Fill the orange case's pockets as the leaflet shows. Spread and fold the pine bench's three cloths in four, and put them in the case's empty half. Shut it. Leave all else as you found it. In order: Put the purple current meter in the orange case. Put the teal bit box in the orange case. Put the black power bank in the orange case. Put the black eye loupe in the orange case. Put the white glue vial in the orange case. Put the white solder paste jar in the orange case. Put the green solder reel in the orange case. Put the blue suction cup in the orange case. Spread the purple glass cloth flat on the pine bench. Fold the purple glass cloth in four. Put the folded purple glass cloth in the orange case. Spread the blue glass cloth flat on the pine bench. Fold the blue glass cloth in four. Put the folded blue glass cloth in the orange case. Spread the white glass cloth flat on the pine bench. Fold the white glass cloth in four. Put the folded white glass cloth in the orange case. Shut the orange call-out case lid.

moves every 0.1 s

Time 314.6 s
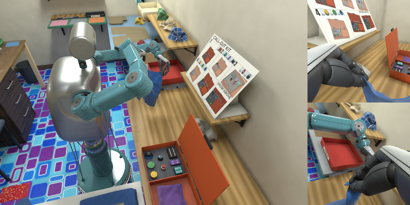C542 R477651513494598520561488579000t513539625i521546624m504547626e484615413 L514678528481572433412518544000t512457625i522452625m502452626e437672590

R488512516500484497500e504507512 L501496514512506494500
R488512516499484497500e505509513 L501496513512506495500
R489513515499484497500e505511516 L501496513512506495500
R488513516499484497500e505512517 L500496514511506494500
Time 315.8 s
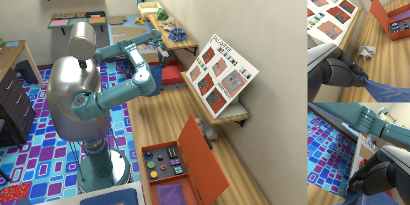C542 R462668533496599512495488599000t513540625i521546624m504548626e488629435 L514675546491598481431507572000t512456625i522451625m502452625e441659590

R489513515499486497500 L498498512511506494500e497490503
R490512514499487497500e496506518 L498498511510505495500
R492510511499489498500e495502515 L499499508508504496500
R494507508500491498500e496500511 L500500507506504497500
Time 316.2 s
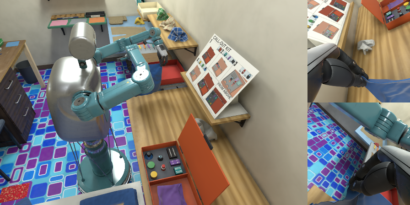C542 R457673538497600509476491597000t513540625i521546624m504548626e487632442 L513674552498600496437502578000t512456625i522451625m502452625e439656591

R496505506500494499500e497501508 L500499505504503498500
R497503504500496499500 L499500503503501499500
hold
hold
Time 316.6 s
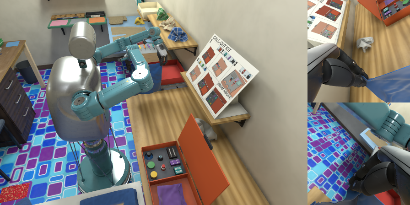C542 R456674540498600509469491595000t513540625i521546624m504548626e486633445 L513674553500600500439500579000t512456625i522451625m502452625e439655592

hold
hold
hold
hold
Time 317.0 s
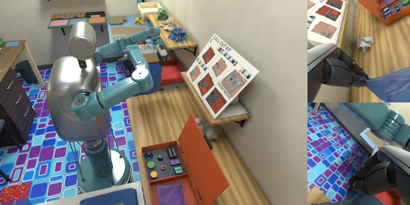C542 R456674540498600509470491595000t513540625i521546624m504548626e486633445 L513674553500600500439500579000t512456625i522451625m502452625e439655592

hold
hold
hold
hold
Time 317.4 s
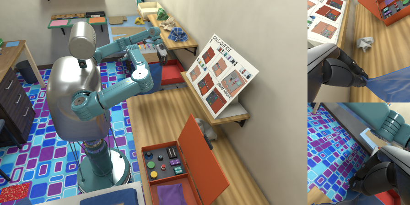C542 R456674540498600509470491595000t513540625i521546624m504548626e486633445 L513674553500600500439500579000t512456625i522451625m502452625e439655592

hold
hold
hold
hold
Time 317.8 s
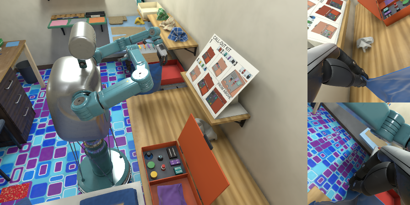C542 R456674540498600509470491595000t513540625i521546624m504548626e486633445 L513674553500600500439500579000t512456625i522451625m502452625e439655592

hold
hold
hold
hold
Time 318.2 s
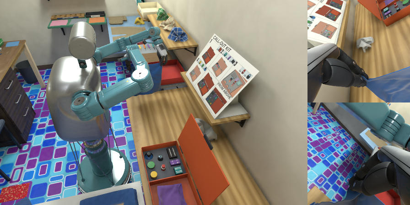C542 R456674540498600509470491595000t513540625i521546624m504548626e486633445 L513674553500600500439500579000t512456625i522451625m502452625e439655592

hold
hold
hold
hold
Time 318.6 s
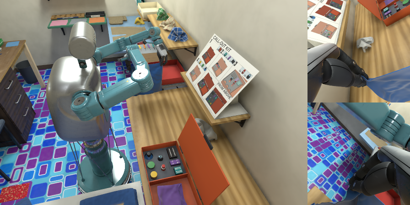C542 R456674540498600509470491595000t513540625i521546624m504548626e486633445 L513674553500600500439500579000t512456625i522451625m502453625e439655592

hold
hold
hold
hold
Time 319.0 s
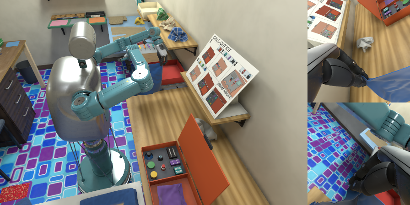C542 R456674540498600509470491595000t513540625i521546624m504548626e486633445 L513674553500600500439500579000t512456625i522451625m502453625e439655592

hold
hold
hold
hold
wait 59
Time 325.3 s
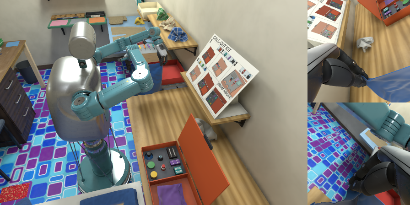C542 R456674540498600509470491595000t513540625i521546624m504548626e486633445 L513674553500600500439500579000t512456625i522451625m502453625e439655592

R500503498 L501502498
R501506496 L502505496
R501511492 L503511492
R502515488 L504516489
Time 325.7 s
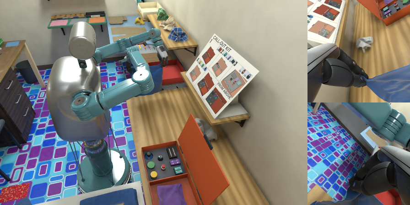C542 R456677538498600509470491595000t513540625i521546624m504548626e487634443 L514677551500600500439500579000t512456625i522451625m502453625e440656591

R503518483500500501500 L505519485500499500500
R504518480 L506518481
R505517477500501500500 L506516477
R505515475e507502476 L506514475500499500500
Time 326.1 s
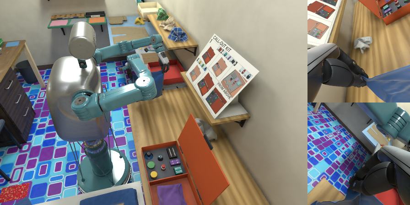C542 R458685529498600509471490595000t513540625i521546624m504548626e490637435 L517684543500600500438500578000t512456625i522451625m502453625e442660589

R505512474e506501475 L506512474
R506510474e506503473 L507511474
R506510474500500501500e505506474 L507510473
R506511473 L506511473500499499500
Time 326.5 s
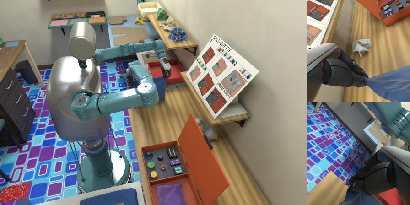C542 R461689518498599510471490595000t513540625i521546624m504548626e493639424 L519689532499600500437499578000t512456625i522451625m502453625e446662584

R506511473 L506511474
R506511474500500500500 L506512475
R506512475 L506513475
R506513475 L506513475500499500500
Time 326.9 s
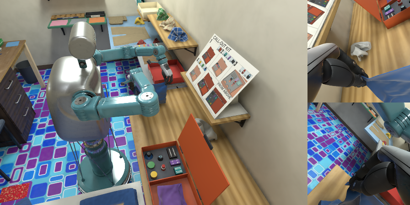C542 R463694508497599510471490595000t513540625i521546624m504548626e494642413 L522694521500600500437500577000t512456625i522451625m502453625e450664579

R505514475500500500500 L506513475
R505514475e498506473 L505514475e509503487
R505515475 L505515475
R506515476 L506515476
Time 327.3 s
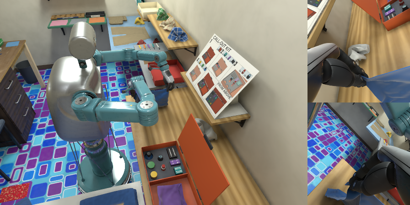C542 R465700497498599510472489595000t513540625i521546624m504548626e493646402 L524700511500600500436500577000t512456625i522451625m502453625e454666573

R506517477500501500500 L506516477500499500500
R505517477 L505517477
R505518477 L505518478
R505518478 L505519478
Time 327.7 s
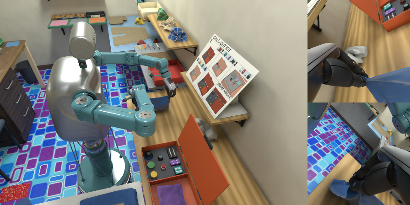C542 R468707487498599511473489596000t513540625i521546624m504548626e490651391 L526707501500600500436499576000t512456625i522451625m502453625e457669566

R505519479 L505519479
R504519479500500501500 L504520479500499499500
R505520479e491507479 L505520480
R505520480500500500500 L505520479
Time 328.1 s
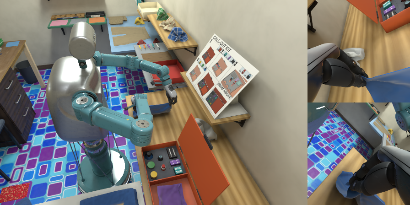C542 R470715479497599511473488596000t513540625i521546624m504548626e486655382 L528716493500600501435500576000t512456625i522451625m502453625e459673559

R505521480 L505521480
R504521480 L504521481500499500500
R504522481500501500500 L504521482
R504522482 L504523482
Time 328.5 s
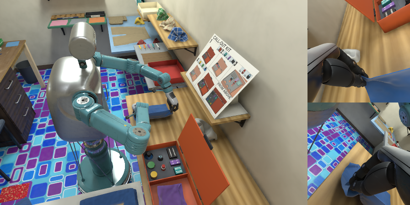C542 R471724471497599511474488596000t513540625i521546624m504548626e482659375 L530725484500600500434500575000t512456625i522451625m502453625e461677551

R504523483 L504524483
R504523483501500500500 L504523484500499500500e501505481
R504524484 L504524484e500504481
R503524485 L503524485e501504480
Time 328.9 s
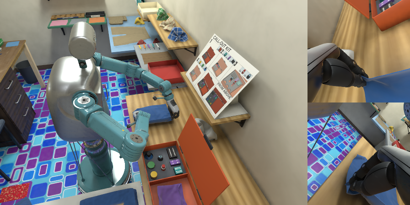C542 R473734464497599512474487596000t513540625i521546624m504548626e478663370 L531735478500600500434499575000t512456625i522451625m502453625e461680543

R503524486500501500500 L503524487500499499500e501503482
R503522489 L503521489e501500484
R502518491 L502518491500499500500e501500486
R501514493 L502514493500499500500e501501488
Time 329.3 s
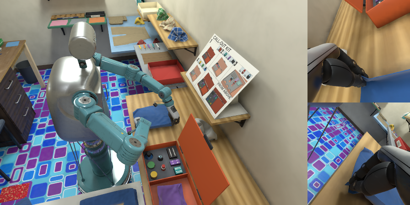C542 R474743460497599513475487596000t513540625i521546624m504548626e475666368 L532743473500600501433499574000t512456625i522451625m502453625e462680535

R501510495501500500500 L502510496e499502491
R500506498 L501505498
R500502499500500500500 L500502499
hold
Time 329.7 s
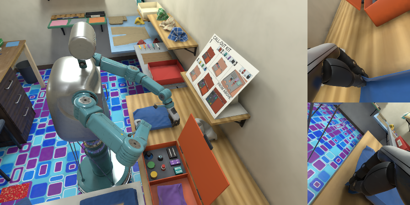C542 R474745458497599513475487596000t513540625i521546624m504548626e474668367 L533745472500600500432500574000t512456625i522451625m502453625e462681533

hold
hold
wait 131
R500498502 L500498502499500500500
R500495504 L500495503
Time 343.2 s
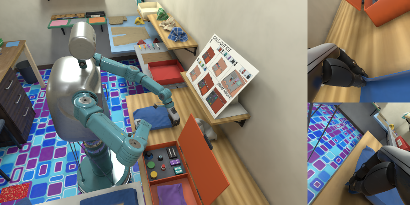C542 R474744459497599513475487596000t513540625i521546624m504548626e475668367 L532745473500600500433500574000t512456625i522451625m502453625e462681533

R499490507499500500500 L499490506499500500500
R498486509497500499500 L498486509498500499500
R497483512497500499500 L497482512497501499500
R497481514497500499500 L497480515497501499500
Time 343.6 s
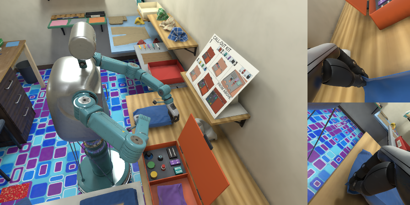C542 R473738463498600510475490596000t513540625i521546624m504548626e477665370 L532738476501600497433503574000t512456625i522451625m502453625e462680541

R496481517496500500500 L496481516497501500500
R495482518496500499500 L495483518497501500500
R495484521495500499500e516492522 L495485520496502499500
R495486522495500499500e517490527 L495486521495502498500
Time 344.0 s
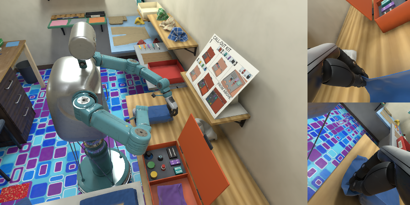C542 R471731471499600503475497597000t513540625i521546624m504548626e483662377 L530731484503600492435508575000t512456625i522451625m502453625e460679552

R495488523494500499500 L495488523494502499500
R494490523494500498500 L495491524494501499500
R494493525494500498500 L494494524495501499500e489501526
R494496525494500499500 L494496524495502499500
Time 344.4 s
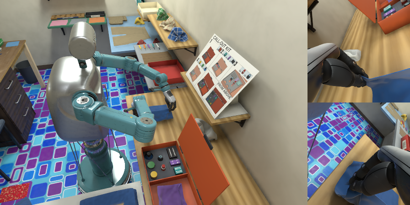C542 R469728480501600494475506597000t513540625i521546624m504548626e489660390 L527728493505599484437515576000t512456625i522451625m502453625e456679563

R495499526494500499500 L494499525495502499500
R494502525494500498500 L494503525494502498500
R494505525494500498500 L494506525494502498500
R494508524494500498500 L495508524494502499500
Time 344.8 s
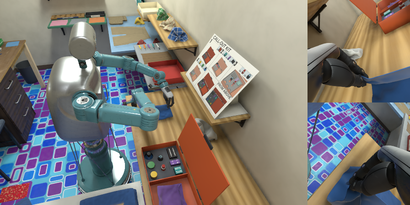C542 R467729490503599485475515596000t513540625i521546624m504548626e493660406 L525729504507597476439523576000t512456625i522451625m503453625e449682571

R494510523494500499500 L495511523495502499500
R495512523494499499500 L495513523495502499500
R495513522495500498500e498503536 L495514522495501499500
R495514521495500498500e497502533 L495515521495501499500
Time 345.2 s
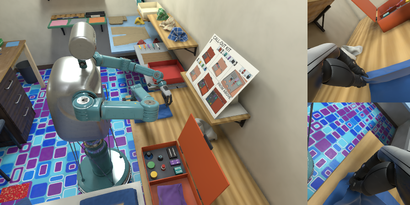C542 R465734500505597477475524594000t513540625i521546624m504548626e494661421 L523734513507595469441530575000t512456625i522451625m503454625e443688575

R495515520495500498500 L495516520496501498500
R495516520495500499500 L495516520496501498500
R496516518496500499500 L496516518496502499500
R497515516496500499500 L497515516496502499500
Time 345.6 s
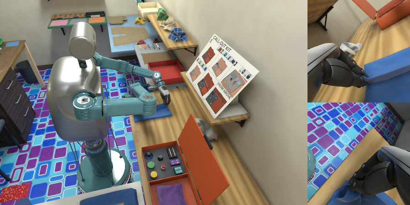C542 R463740507506595470476531592000t513540625i521546624m504548626e491664434 L521741521509592463444535575000t512456625i522451625m503454625e439693576

R497513513497500499500 L497513512497501499500
R497510510498500499500 L497510509498500500500
R498506506 L498507506499500500500
R499504504 L500504503
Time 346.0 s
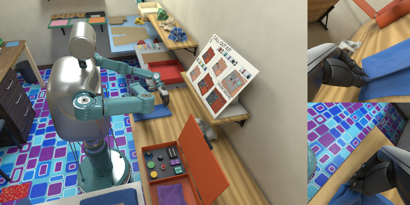C542 R462744511507594467476533591000t513540625i521546624m504548626e489667440 L521745524509591460444538574000t512456625i522451625m503454625e437695575

L500502501
hold
hold
hold
R500500503 L501500503
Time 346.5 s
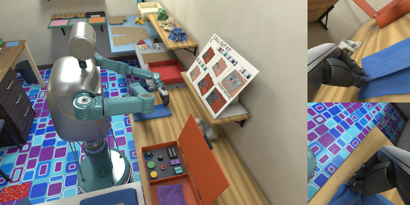C542 R462744511507594468476533591000t513540625i521546624m504548626e488667441 L521745524509591461444538574000t512456625i522451625m503454625e437696575

R501500506499500500500e497506504 L502500505
R500500507e496509504 L501500505
R499500506e497509503 L500500504t506469486
Rt504522491i499491496m500495496 Lt505478491i498513494m502504497
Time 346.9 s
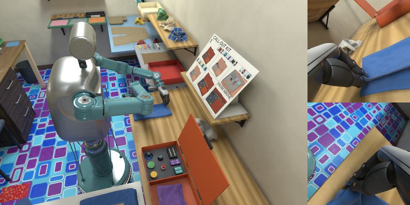C542 R462744514507594467476534591000t513540625i521546624m504548626e487670442 L521745526509591461444538574000t512456625i522451625m503454625e437695575

Rt503506497i500503500m500505499 L500500501t503497498i499497500m501493501
Rt502494500i500511502m500510499 Lt502509500i498492500m501488500
R500500500t502492500i499514501m500511500 Lt501516500i496489500m500490500
Rt502491501i499513500m500509500 Lt503515500i497489499m500492500
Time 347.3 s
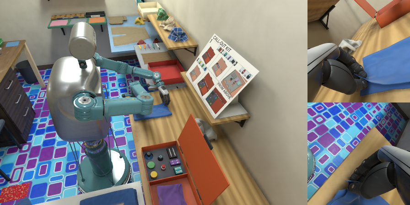C542 R462744514507594467476534591008t515535624i521558626m504559625e487671443 L521745526509591460444538574007t514464625i521443625m504442625e437695576

Rt501496500i499506499m500504500 Li499493500m500496500
Rt500499500i500501500 Lt501501500i500498500
Rt500498500i500501500m500502500 Lt500502500i501498500m500496500
R500499502t500497500i500502500m500503500 L499499502i500498500m500496500
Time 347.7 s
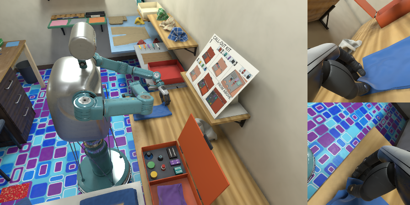C542 R462744514507594467476534591015t515532624i521562625m504562625e487671443 L521745526509591460444538574016t516469624i521437625m504438625e437695576

R499498503e498506500 L499498503t499503500m500496500
R499497504t500494500i500506500m500506500e497508500 L499497504t500505500i500495500m500494500
R499496504t500497500i500503500m500502500e497507500 L499496504t500503500i500497500m500497500
R499494505t500493500i500507500m500506500e498505502 L499494505t500506500i500494500m500494500
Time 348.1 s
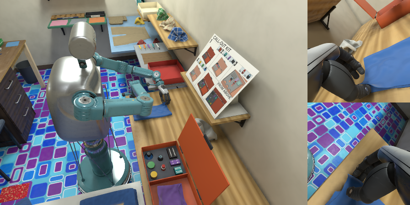C542 R462743516507594467476534591025t515527624i521567625m504567625e486673443 L520743528509591461444538574026t515473624i521433625m504433625e437695576

R498492505t500498500i500502500m500502500e498505501 L499492505t500503500i500497500m500498500
R500488503t500495500i500504500m500505500e499505499 L499490504t500505500i500496500m500496500
R501482501t500498500m500502500e499505497 L499486503
R505472498t500495500i500505500m500505500e501505493 L498478504t500504500i500496500m500496500e498488512
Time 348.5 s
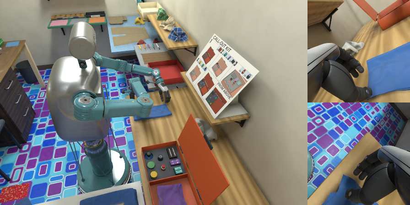C542 R462737516507594467476534591033t515523624i521571625m504571625e486675443 L520738530509591461444538574035t515478624i521429625m504428625e436693579

R511464496501501500500e505497491 L497471507
R517470493503508499500i500502500 L497474507502497501500
R521481490505514498500t500499500 L498482505504493503500
R525490487506518498500 L499489503506490504500
